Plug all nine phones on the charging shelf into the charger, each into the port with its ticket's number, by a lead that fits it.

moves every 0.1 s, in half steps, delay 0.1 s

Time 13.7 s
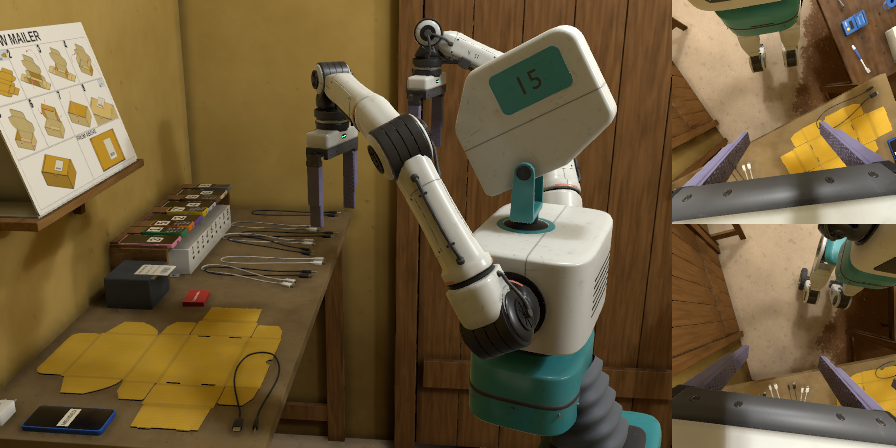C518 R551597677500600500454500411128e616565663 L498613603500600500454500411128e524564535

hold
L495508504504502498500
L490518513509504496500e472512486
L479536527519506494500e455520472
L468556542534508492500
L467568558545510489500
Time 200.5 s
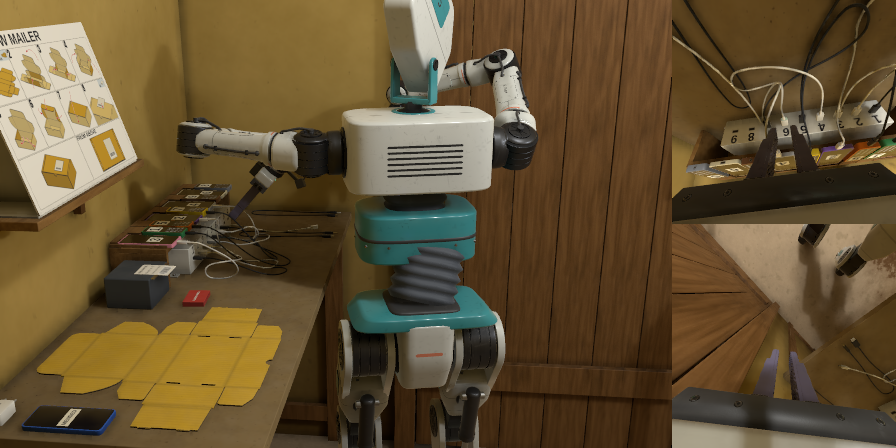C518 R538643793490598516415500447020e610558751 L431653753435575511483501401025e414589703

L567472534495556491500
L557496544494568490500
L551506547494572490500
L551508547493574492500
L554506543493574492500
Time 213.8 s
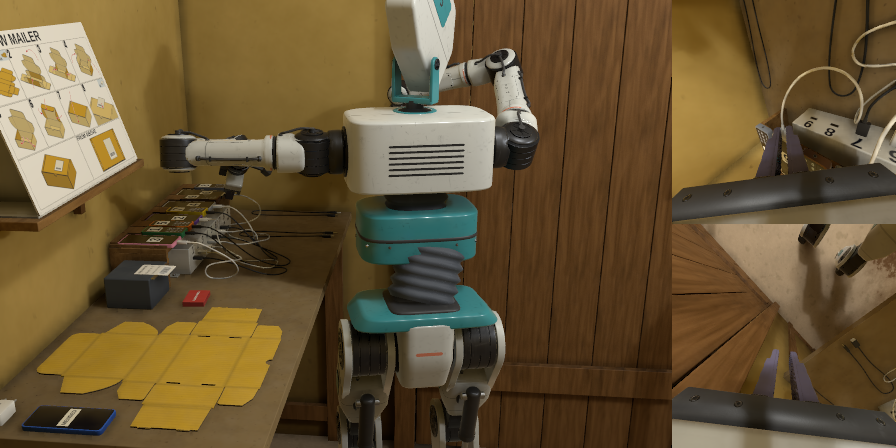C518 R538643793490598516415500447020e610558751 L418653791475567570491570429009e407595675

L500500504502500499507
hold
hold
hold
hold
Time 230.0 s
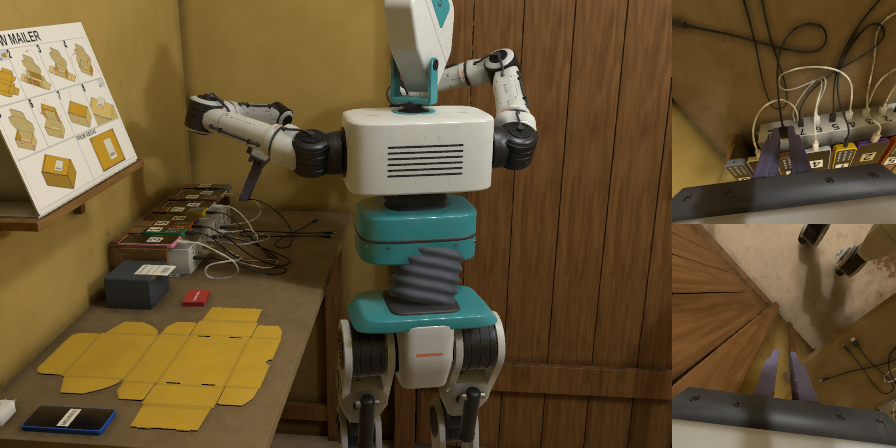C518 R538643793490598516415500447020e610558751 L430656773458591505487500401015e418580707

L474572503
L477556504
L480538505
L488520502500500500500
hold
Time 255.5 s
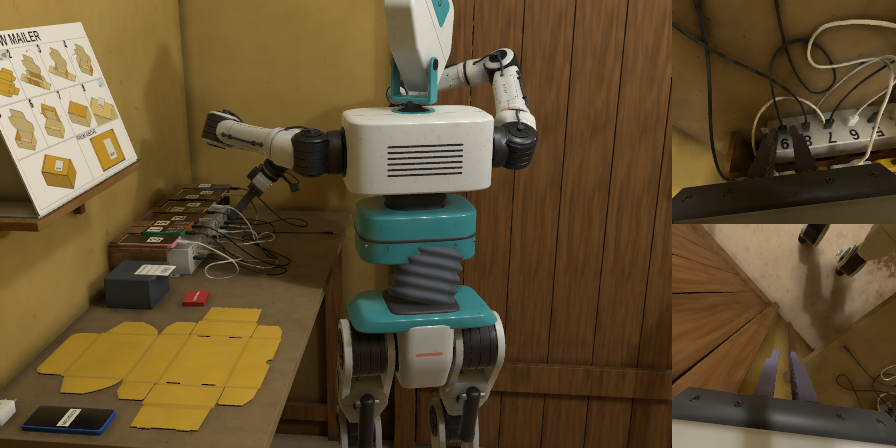C518 R537643793490598516415500447020e610558751 L420668785434575508488500401024e426589721

L558434493e517468514
L573416491500502500500e518460513
L575408495499518498500
L568414499497536495500
L551432501496554493500
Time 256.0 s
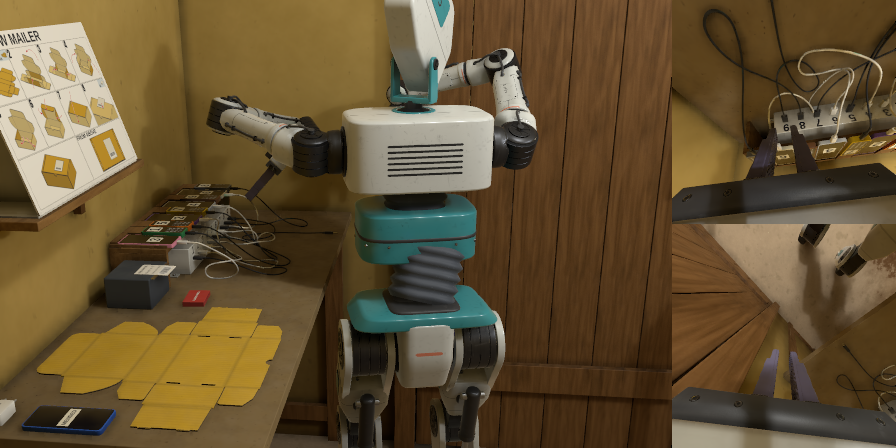C518 R538643793490598516415500447020e610558751 L438647784436575515477500403025e428579721

L540450503496566493500
L543466503495572491500e458488434
L549476502493574492500e461496435
L559488499493574495500e466508443
L564496496493574495500e472514449
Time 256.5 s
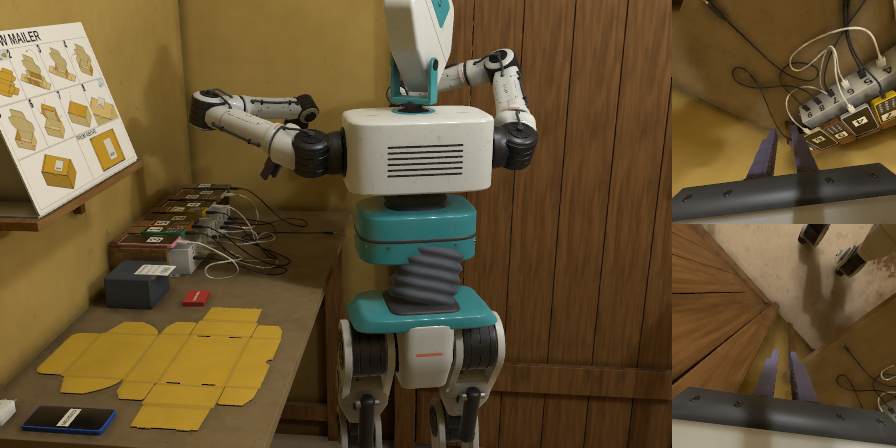C518 R538643793490598516415500447020e610558751 L452636784462580546422500437025e418577705

L565500493493574495500e476516454
L568500490491572496500e481512462
L567504488490572499500
L567506488491574500500
L562512488491576500500
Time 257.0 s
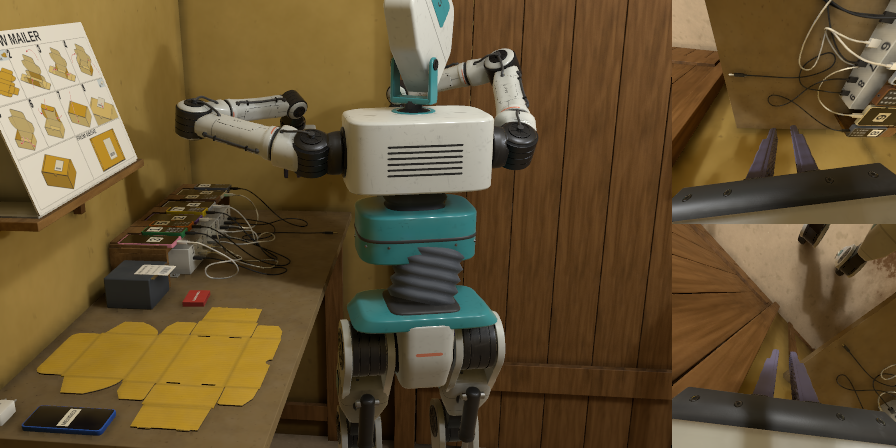C518 R538643793490598516415500447020e610558751 L470636781501585552400500502025e413581696

L554520486491574500500
L547530485492574502500
L541538486491574505500e507504521
L536544487494574506500
L530550488495576507500
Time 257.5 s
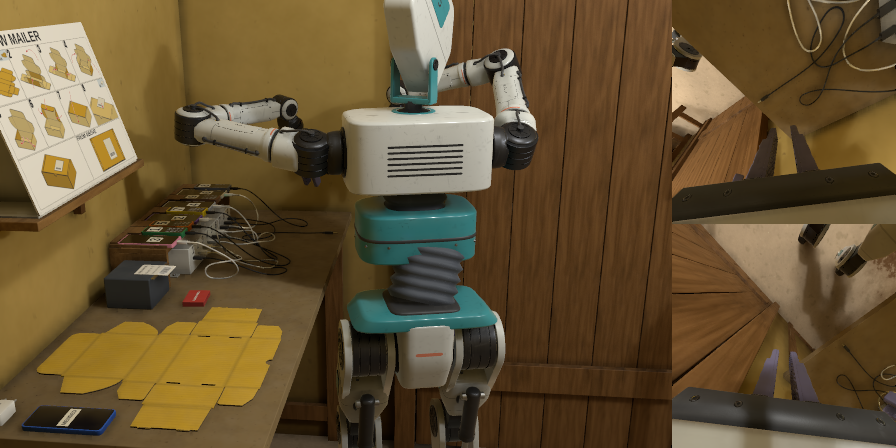C518 R537643793490598516415500447020e610558751 L484644777530590533426500567025e414584700

L526554485495576507500
L524554486498574508500
L523552487499572510500e527508552
L521548488499568507500
L515538489501554506500
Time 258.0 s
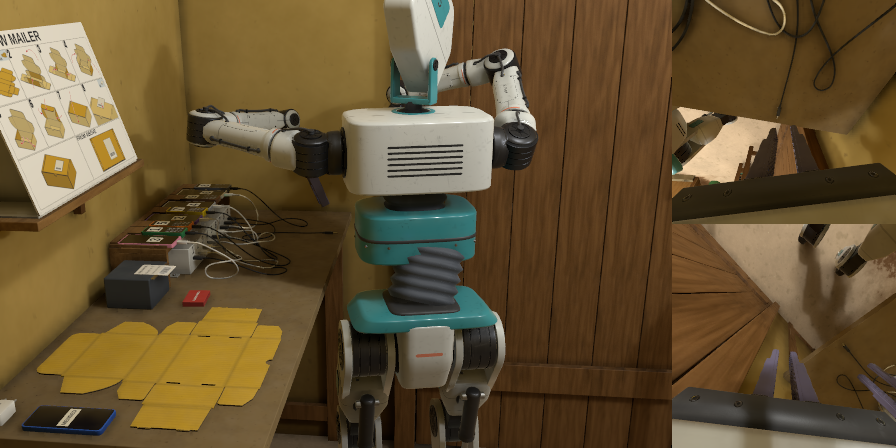C518 R538643793490598516415500447020e610558751 L492660773537593502493500600025e420588713

L508526493500536504500
L503512498501518502500
L502504499501504502500
hold
hold
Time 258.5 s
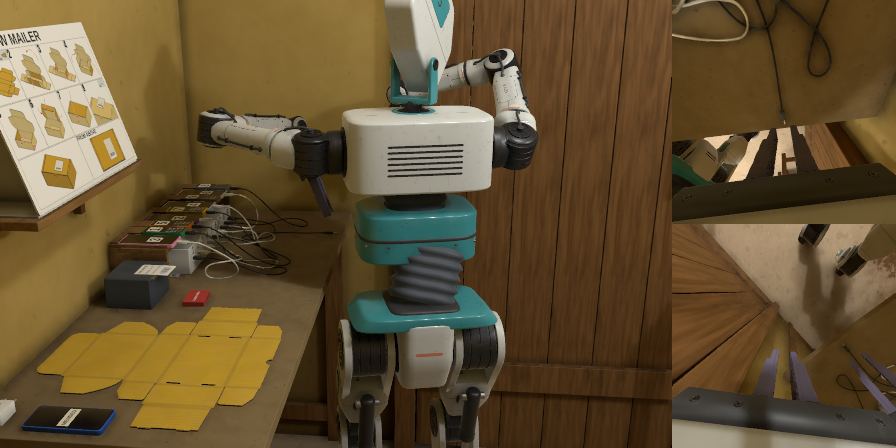C518 R537643793490598516415500447020e610558751 L493663772534594496510500599025e423589717

L498520501
L497540502
L498552501
L499554503e503516505
L500546500
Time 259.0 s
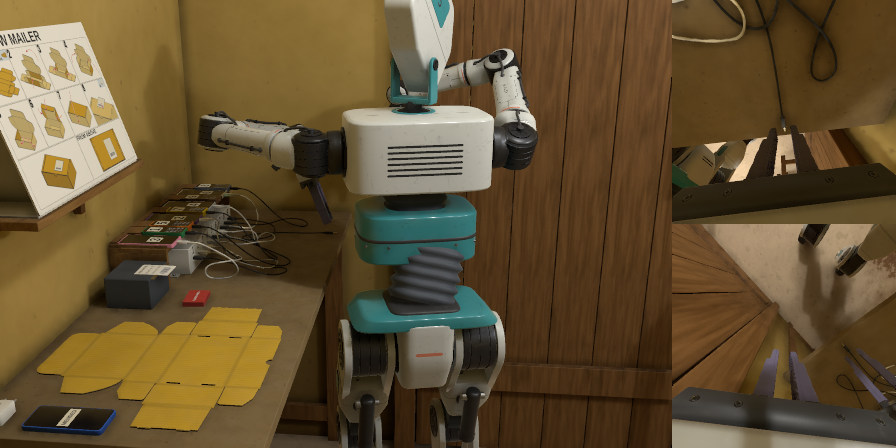C518 R538643793490598516415500447020e610558751 L493674772534594496510500599025e423593718

L500530500
L500516500
L498504501
hold
L500502500500500500475
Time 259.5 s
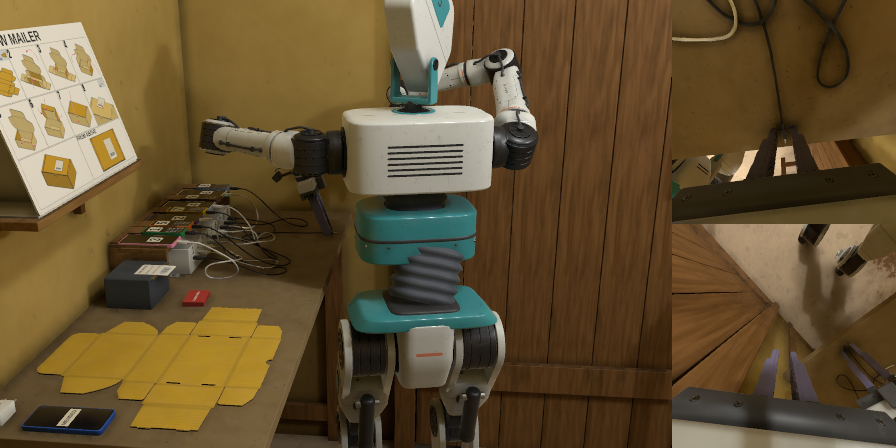C518 R538643793490598516415500447020e610558751 L493678772534594497510500599024e424595719

hold
hold
hold
hold
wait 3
L498478501500498500500
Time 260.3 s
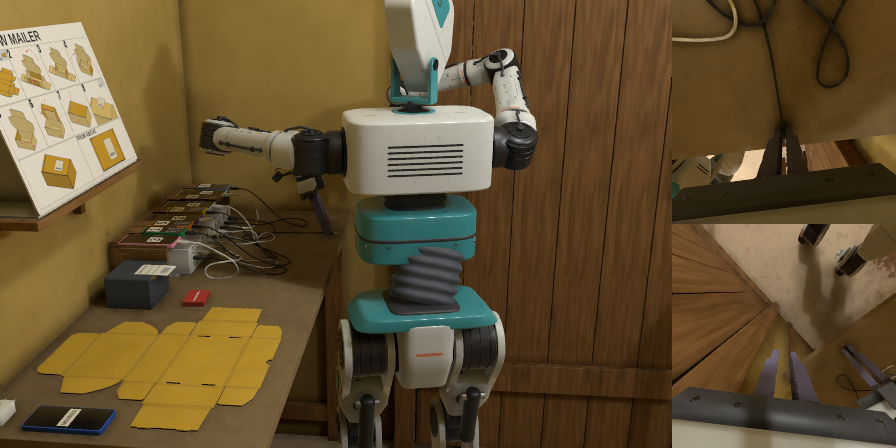C518 R538643793490598516415500447020e610558751 L493677772534594496510500600008e424595719

L497450502500492500500
L490432503500470500500
L483430503500446500500e475466459
L475436505499434498500e475468455
L473444506499430498500e478474457
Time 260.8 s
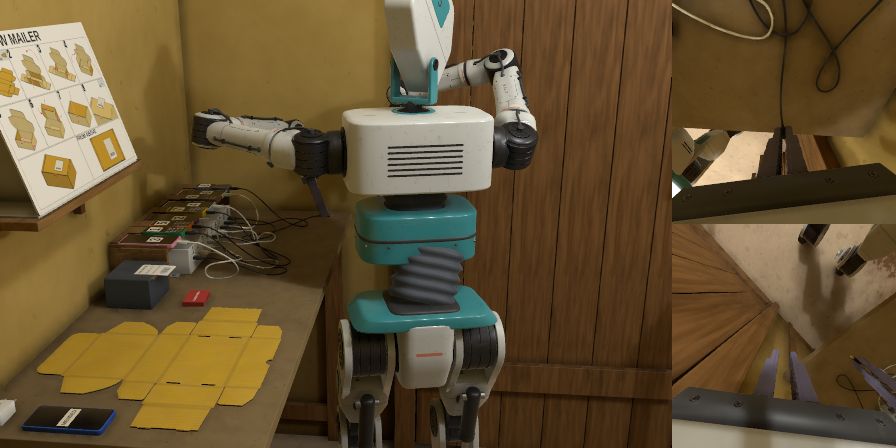C518 R538643793490598516415500447020e610558751 L489661773533594510474499597008e418587710

L473448506498428501500e485474465
L473450506498428501500e487476468
L468456504500428500500e489484472
L462462505499428498500e490486474
L455470505499428498500e496484481
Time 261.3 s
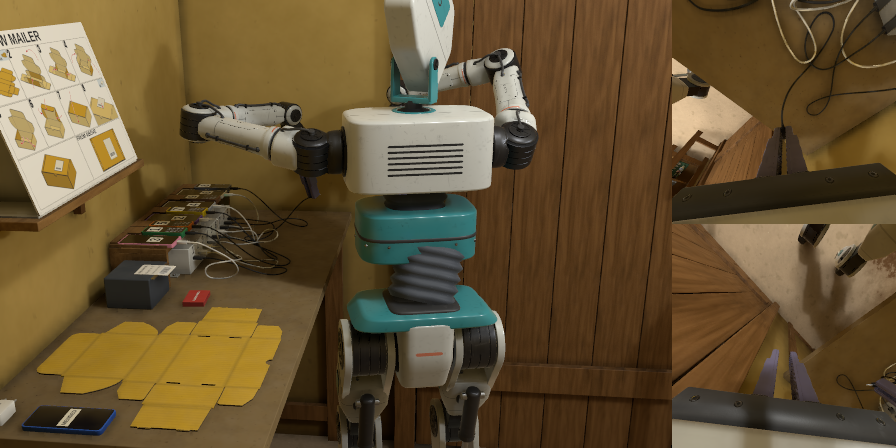C518 R538643793490598516415500447020e610558751 L480648775520594529418500558008e415582701

L448478502498428501500
L443486500498428501500
L438492500500426500500
L436496499500426500500
L436496499500428500500
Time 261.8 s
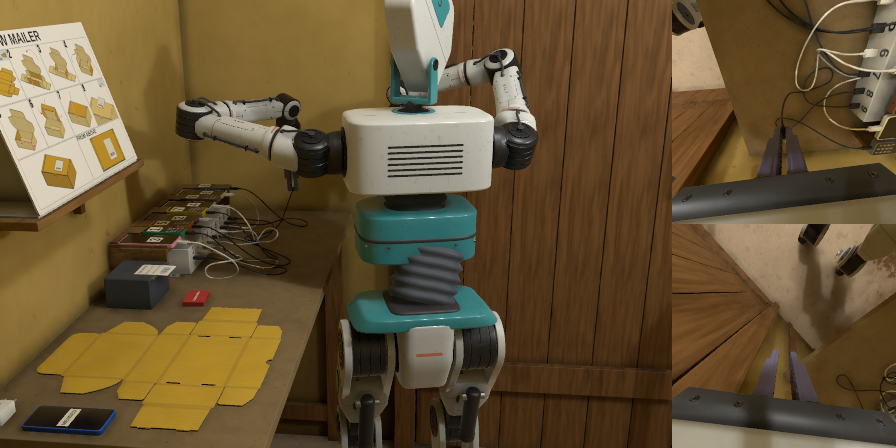C518 R537643793490598516415500447020e610558751 L464644775497594535400500491008e414580698

L435496498500428500500e504488503
L435496495500428500500
L437496494500428500500
L437498494498428501500
L437496494499428503500
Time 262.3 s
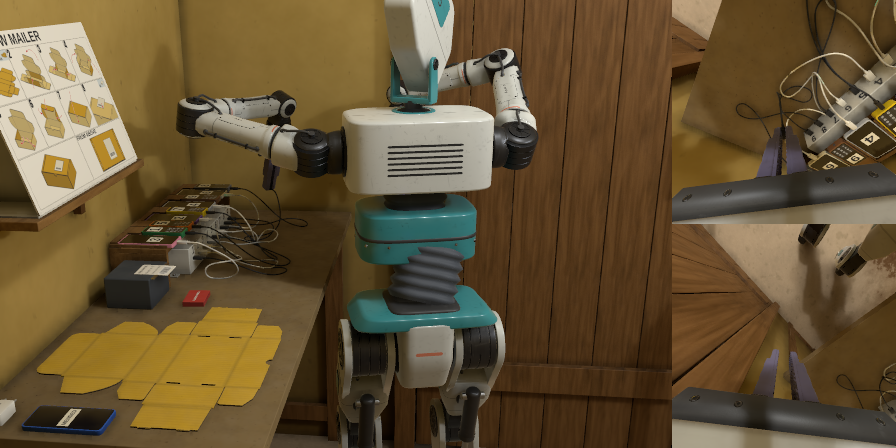C518 R538643793490598516415500447020e610558751 L446643774476594525429500430008e415579699

L439496493501428502500e509492516
L439500493500430500500e508492514
L439506493500436500500e507496512
L441522497501454502500
L448536502501474502500
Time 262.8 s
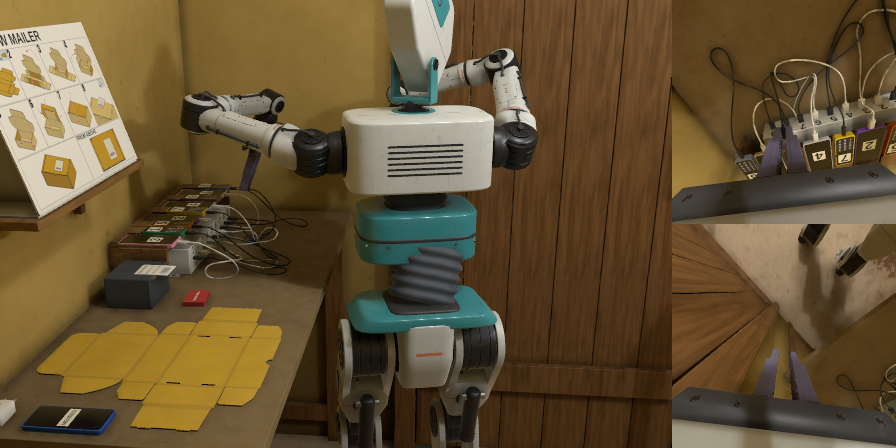C518 R538644793490598516415500447020e610558751 L429645773466594506482500402008e416578703

L460538502500488500500
L471532502
L485518502
hold
hold
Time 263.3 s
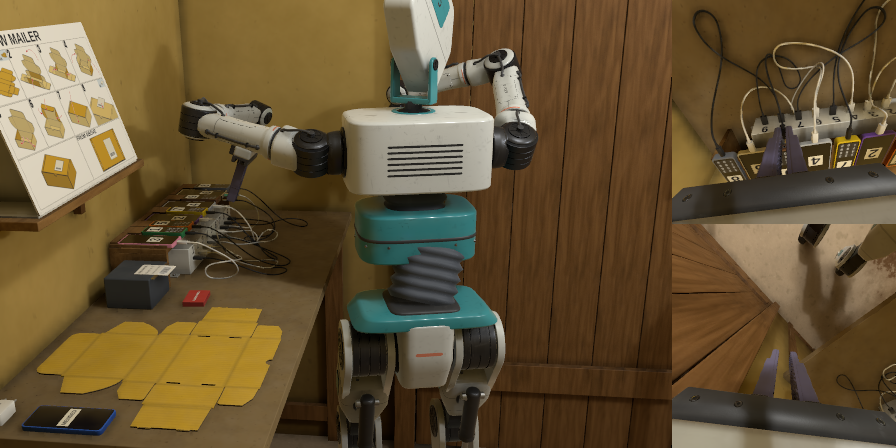C518 R537643793490598516415500447020e610558751 L422652773465594504487500401008e415581702

hold
L494500506
L487500510500498500500
L488500507
L489500504
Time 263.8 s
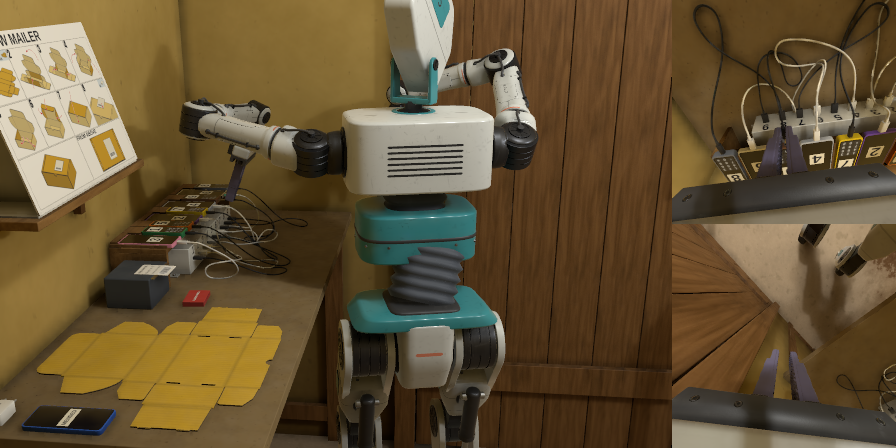C518 R538643793490598516415500447020e610558751 L420652775465594504488500401008e415581703

L488500502501500502500
L487500501
L489500501
hold
hold
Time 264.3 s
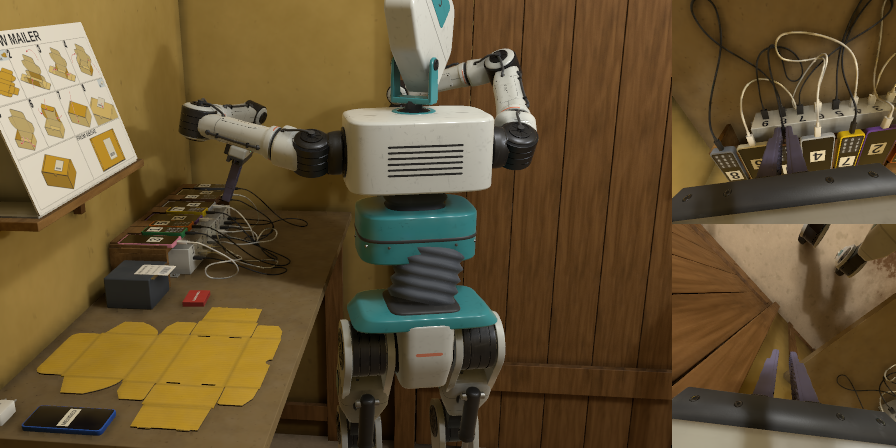C518 R538643793490598516415500447020e610558751 L418652775465594504488500401008e415582702

hold
L488500500500500504500
L478500501501500506500
L473500501501500506500
L469500501501500506500
L476500502501500506500
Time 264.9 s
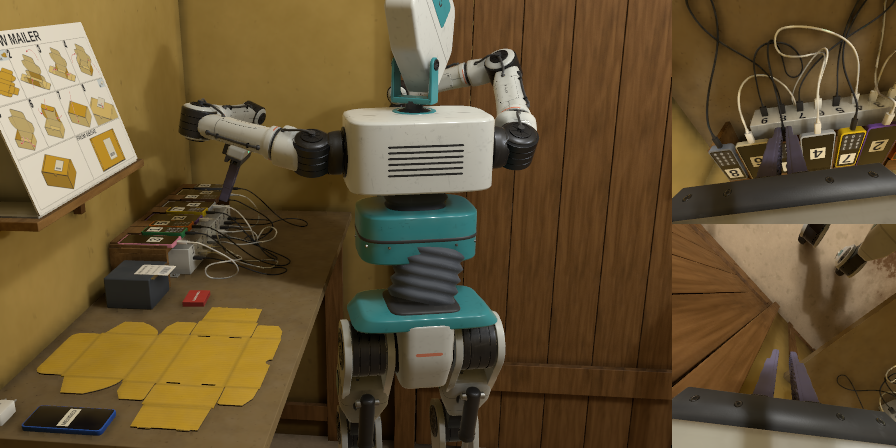C518 R538643793490598516415500447020e610558751 L416652775464593505487500401008e415582701

hold
hold
L489500501500498504500
L498498501500498500510
L500500500499498498500
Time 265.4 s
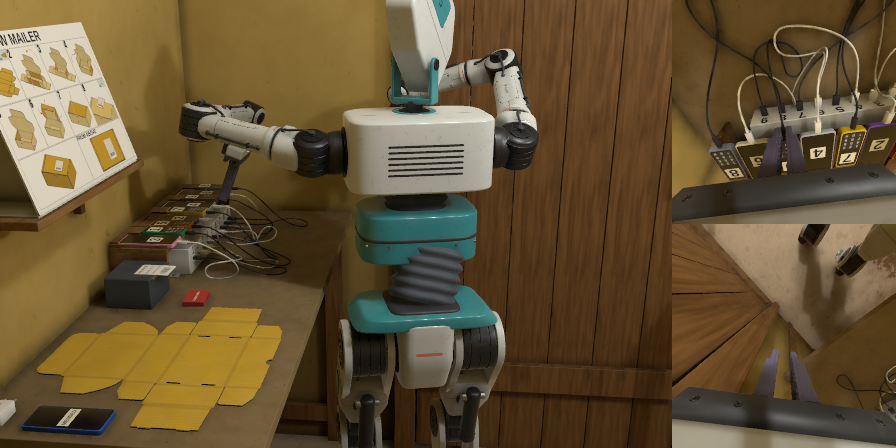C518 R537643793490598516415500447020e610558751 L416652775465594504487500401008e415582702

hold
hold
L503496501
L511476499e504486503
L526454497501500502540e505476502
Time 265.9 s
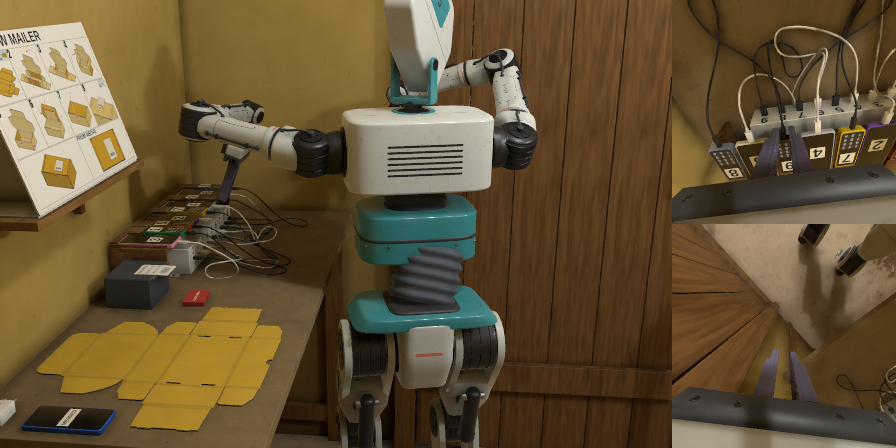C518 R537643793490598516415500447020e610558751 L417650775465594504488500401018e415581702

L558450493e509476509
L585458492500500500500e515476519
L599472488e521476529
L601484487e524480535
L582492491e522484531
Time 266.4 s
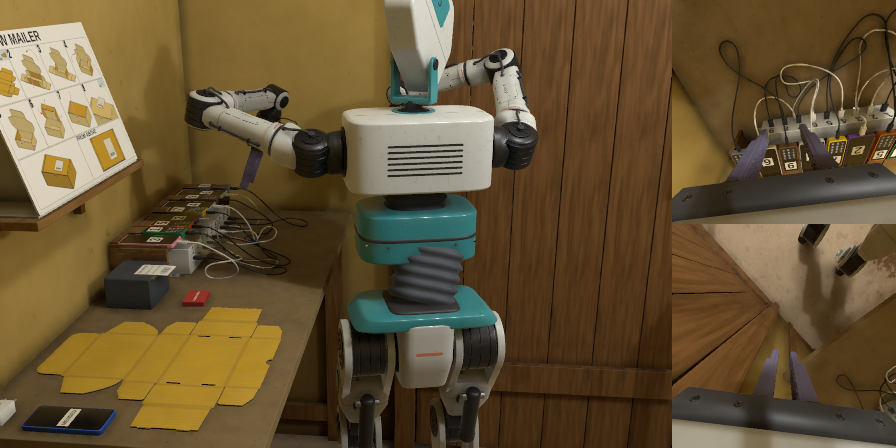C518 R538643793490598516415500447020e610558751 L439640772464593505488500401058e420574708

L556496494
L528498496
L508500498
hold
hold
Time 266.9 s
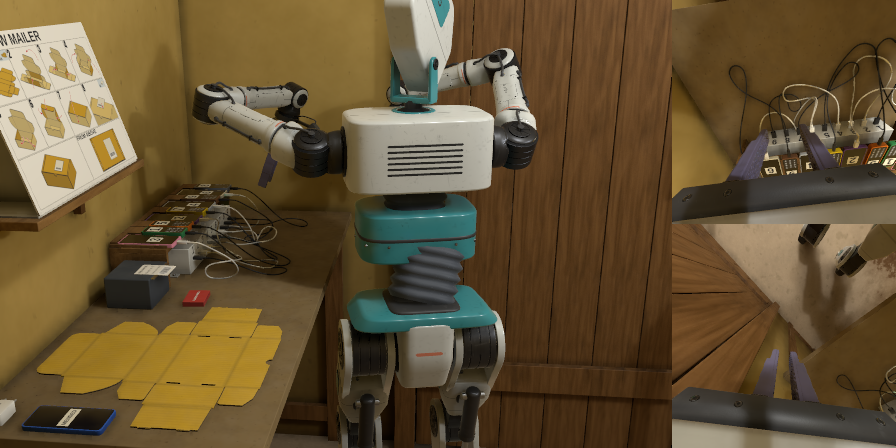C518 R537643793490598516415500447020e610558751 L447639771465593504488500401058e422573711

hold
hold
hold
hold
hold
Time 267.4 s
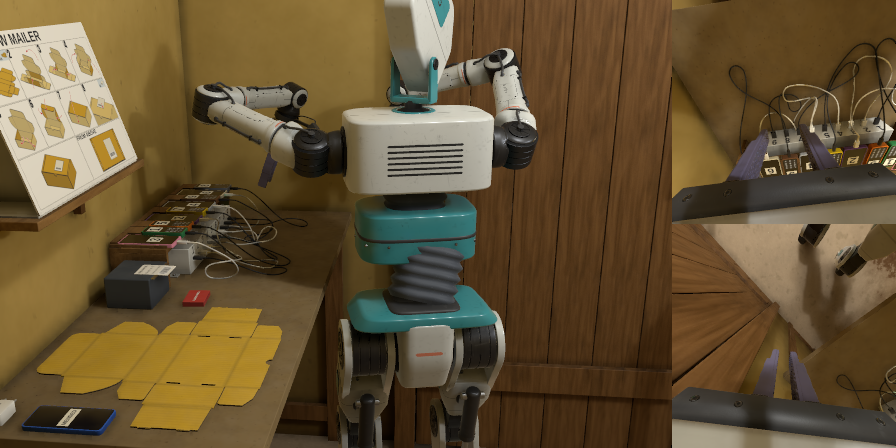C518 R538643793490598516415500447020e610558751 L447639771465594504488500401058e422573711

hold
hold
hold
hold
hold
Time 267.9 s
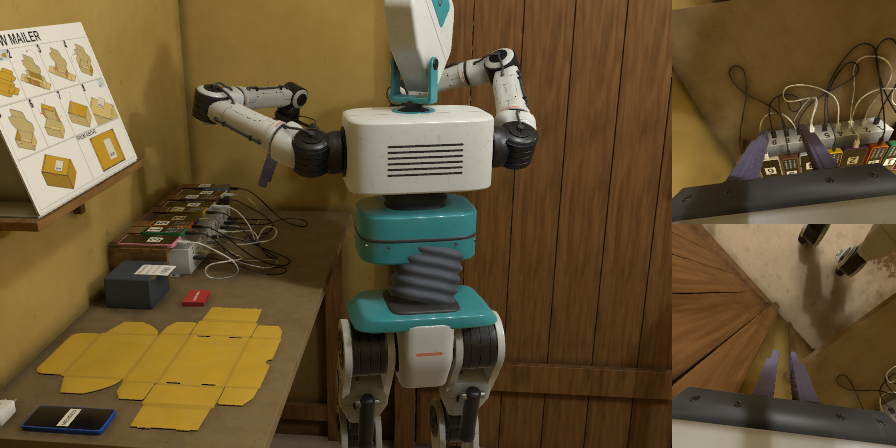C518 R538643793490598516415500447020e610558751 L447639771465594504488500401058e422573711

done
